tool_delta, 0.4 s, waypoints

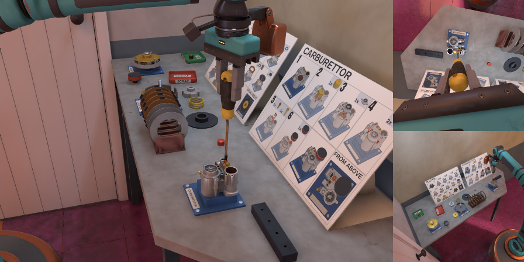R 66 321 718, -1 100 0, -61 0 79, 33. Camera 581, 0 50 87, 100 0 0

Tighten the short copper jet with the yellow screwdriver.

R499498500500499617490
